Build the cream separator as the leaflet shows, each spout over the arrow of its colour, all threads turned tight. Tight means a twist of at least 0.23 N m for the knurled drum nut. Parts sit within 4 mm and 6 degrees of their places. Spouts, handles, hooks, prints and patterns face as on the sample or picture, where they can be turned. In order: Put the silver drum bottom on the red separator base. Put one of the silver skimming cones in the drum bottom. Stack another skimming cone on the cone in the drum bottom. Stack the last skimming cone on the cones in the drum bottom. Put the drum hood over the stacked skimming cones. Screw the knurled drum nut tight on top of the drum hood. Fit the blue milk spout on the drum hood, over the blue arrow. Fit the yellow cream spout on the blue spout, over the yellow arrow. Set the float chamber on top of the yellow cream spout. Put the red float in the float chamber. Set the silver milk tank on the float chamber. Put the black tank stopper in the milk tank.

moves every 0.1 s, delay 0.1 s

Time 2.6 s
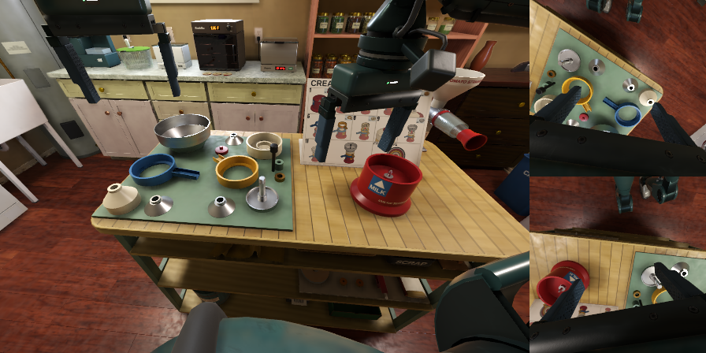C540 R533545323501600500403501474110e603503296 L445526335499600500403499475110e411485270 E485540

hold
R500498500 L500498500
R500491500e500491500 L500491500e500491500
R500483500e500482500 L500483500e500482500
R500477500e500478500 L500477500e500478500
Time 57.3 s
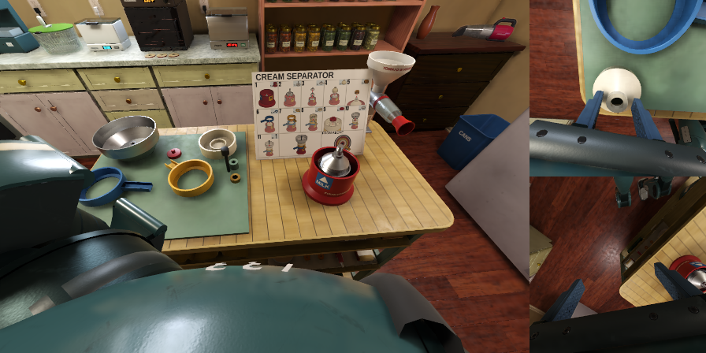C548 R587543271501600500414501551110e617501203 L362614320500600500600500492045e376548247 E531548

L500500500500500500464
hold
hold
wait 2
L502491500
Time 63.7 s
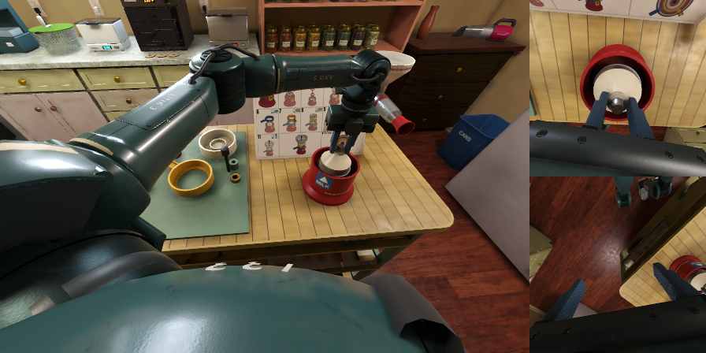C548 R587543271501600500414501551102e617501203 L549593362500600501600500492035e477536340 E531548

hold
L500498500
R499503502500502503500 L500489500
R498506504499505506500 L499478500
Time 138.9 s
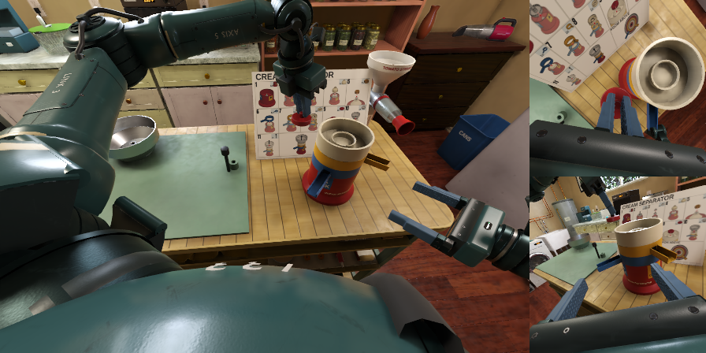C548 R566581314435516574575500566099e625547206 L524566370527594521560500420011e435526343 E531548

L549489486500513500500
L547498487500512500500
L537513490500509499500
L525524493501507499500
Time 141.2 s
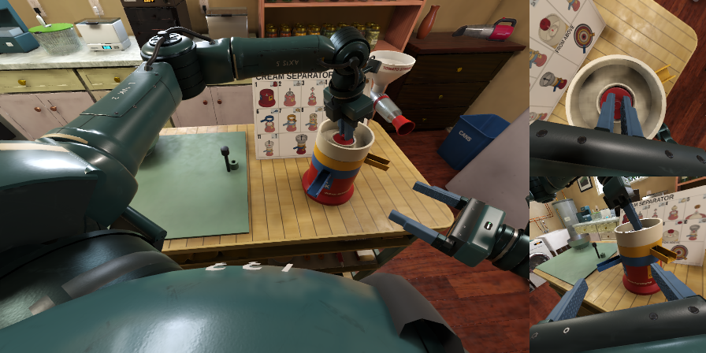C548 R566581314435516574575500566099e625547206 L550579363531594515540501409011e459532345 E531548

hold
L500499500
hold
L500498500
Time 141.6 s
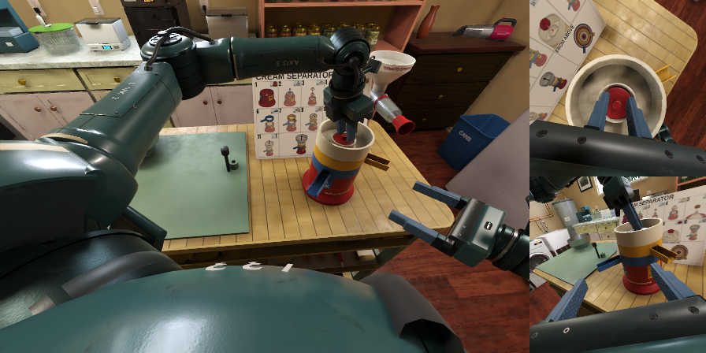C548 R566581314435516574575500566099e625547206 L550579362531594515540501408027e459532345 E531548

L500490500
L498480501
L489471503500497500500
L477469507500493500517
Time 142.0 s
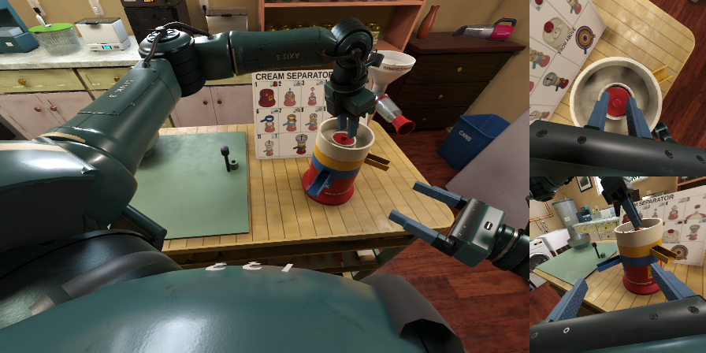C548 R566581314435516574575500566099e625546206 L550575362531594515540501408027e459530344 E531548

L462482510499490500500e468488500
L452499512499488501500
L448508513500486501500
L449510513500486500500
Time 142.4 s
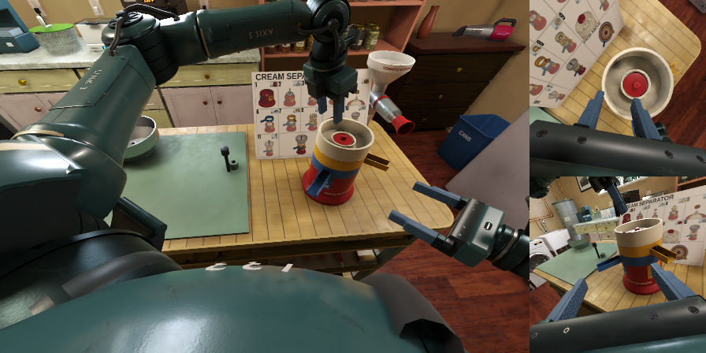C548 R566581314435516574575500566099e625547206 L535567367529594519553501415044e446526344 E531548

L448510513499486500500
L448510513500486500500
L448511513500486501500
L448511513500486501500
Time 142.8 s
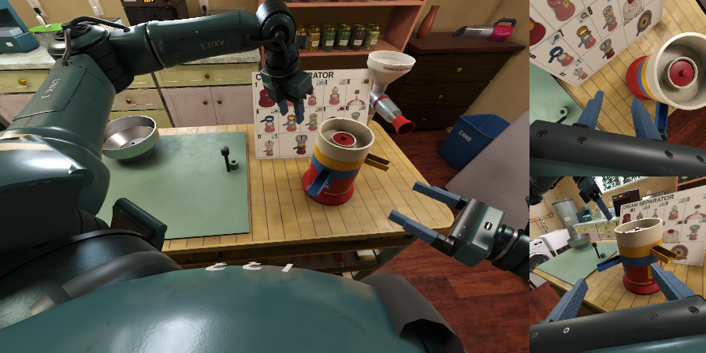C548 R566581314435516574575500566099e625547206 L512571372524594525570501429044e426529341 E531548

L449510513499487500500
L448509513500486500500
L448509513500486501500
L448510513500486501500
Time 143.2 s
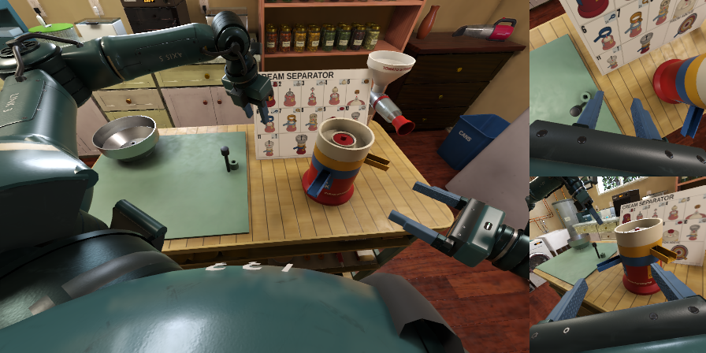C548 R566581314435516574575500566099e625547206 L489576378519594529584500445044e410533334 E531548

L448510513500486500500
L448510513500486500500
L448510513500486500500
L448510513500486500500
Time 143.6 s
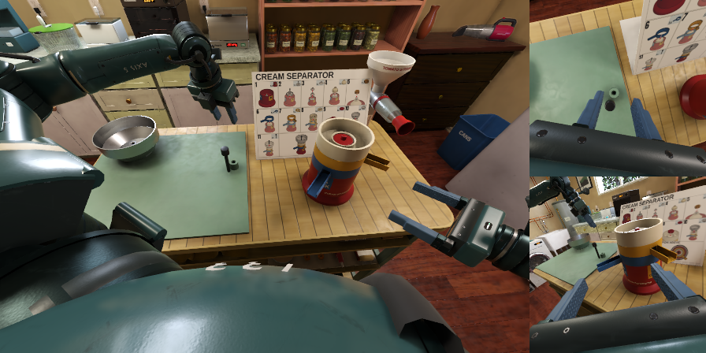C548 R566581314435516574575500566099e625547206 L466580384512594532593500464044e397536324 E531548

L448510513500486501500
L448509512500487501500
L447509512500486500500
L447510513500486500500
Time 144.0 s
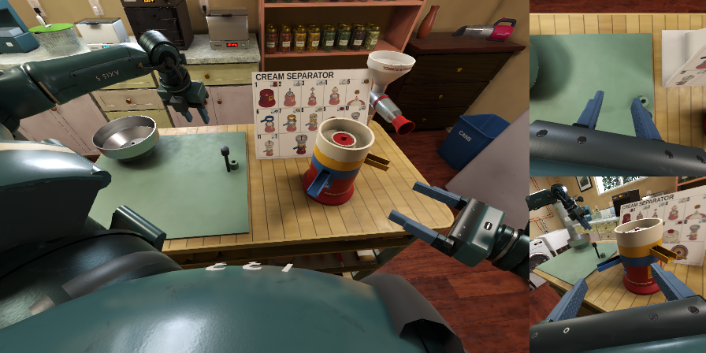C548 R566581314435516574575500566099e625547206 L443585389505594534599501485044e389537316 E531548

L448510513500486500500
L448510512500486501500
L448509512501486501500
L448509512501486500500
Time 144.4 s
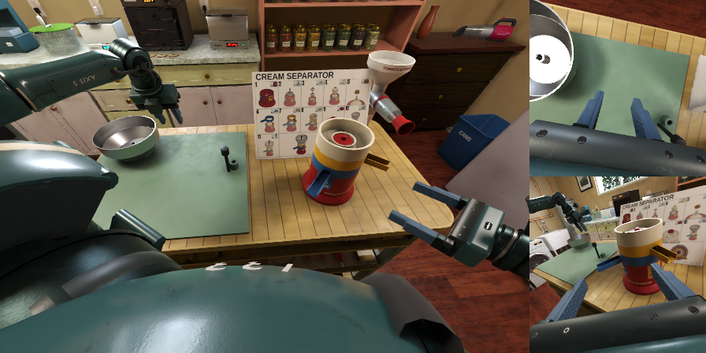C548 R566581314435516574575500566099e625547206 L419589395498594534600500506044e385538310 E531548

L448509512500486500500
L448510512500486501500
L448510512501487501500
L449509512501487500500
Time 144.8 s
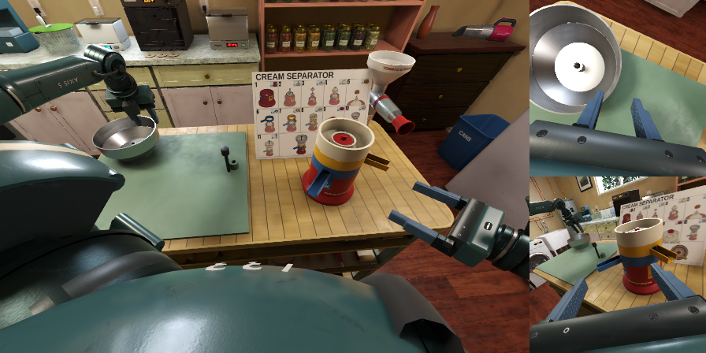C548 R566581314435516574575500566099e625547206 L396593400490594533596500527044e384538309 E531548

L455508511500488500500
L462507509500490501500
L470505507500492501500
L477504505501493500500
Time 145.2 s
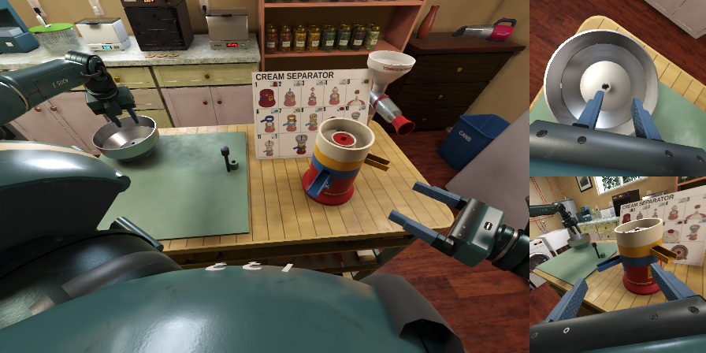C548 R566581314435516574575500566099e625547206 L376597405485594530590500544044e387538313 E531548

L487502503
L496500501500499501500
hold
hold
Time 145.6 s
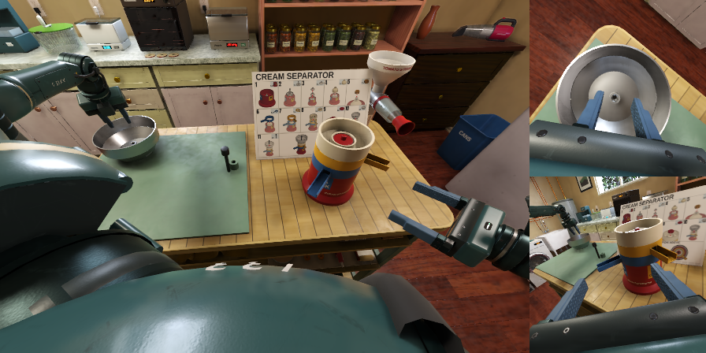C548 R566581314435516574575500566099e625547206 L370598406483594530587500550044e389539316 E531548

L501508499
L501518499
L501527498
L502533498
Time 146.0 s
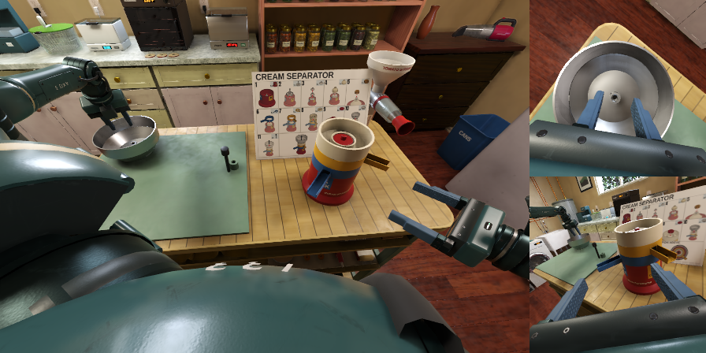C548 R566581314435516574575500566099e625547206 L370602406482594530587500550044e389540316 E531548

L501534498
L501530499
L500524499
L500519499
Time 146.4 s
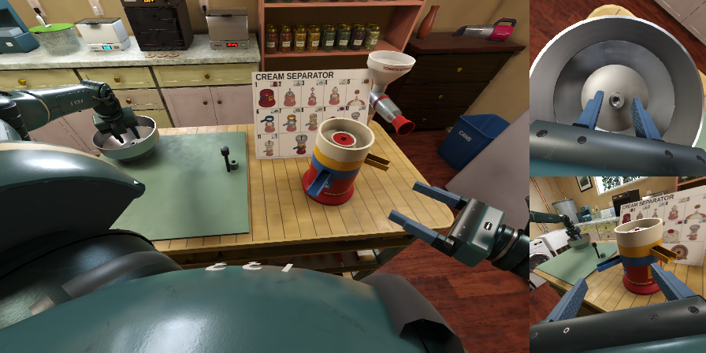C548 R566581314435516574575500566099e625547206 L371616405482594530587501550044e391542318 E531548

L500514500
L500508500
L500504500
hold
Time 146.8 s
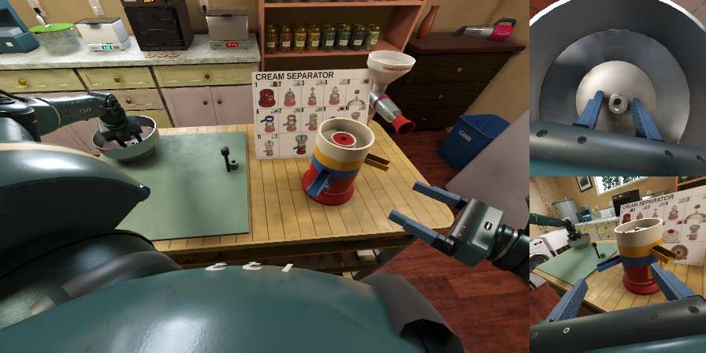C548 R566581314435516574575500566099e625547206 L371623405482594530587501550044e393545320 E531548

hold
L500500500500500500460
L500500500500500500460
L500500500500500500460
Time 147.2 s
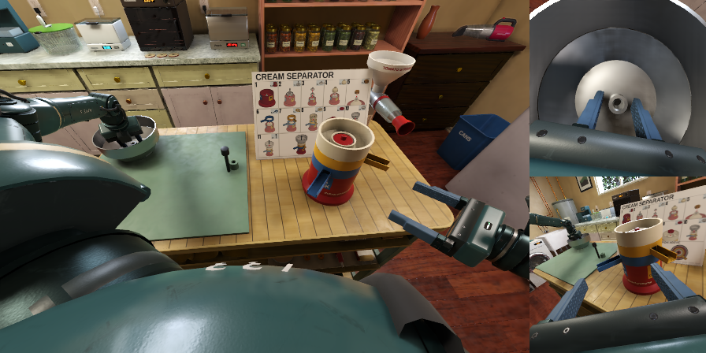C548 R566581314435516574575500566099e625547206 L371623405483594530587501550044e393545320 E531548

L500499500500500500467
hold
hold
hold
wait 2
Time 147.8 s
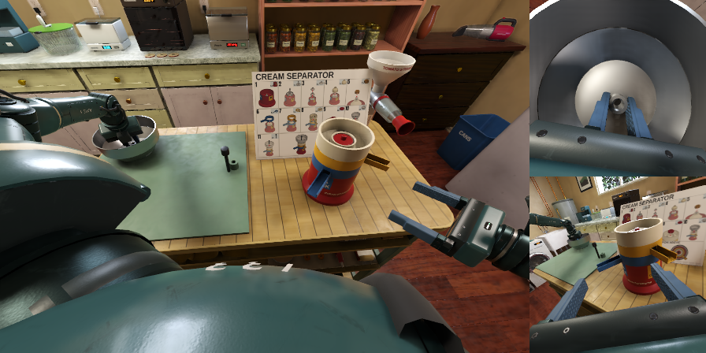C548 R566581314435516574575500566099e625547206 L371623405483594530587501550026e393545320 E531548

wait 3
L502488499
L507477498500502500500
L519470495500505499500
L533467493500508499500
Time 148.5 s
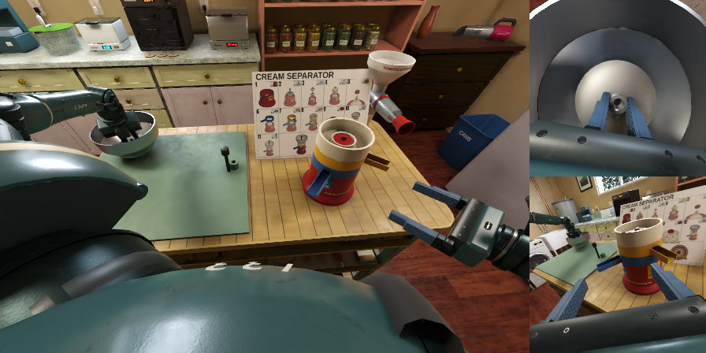C548 R566581314435516574575500566099e625547206 L373617404483594530588501548026e391543318 E531548

L543470491500511500500
L549476489500513500500
L551481488500514499500
L553483488499515499500
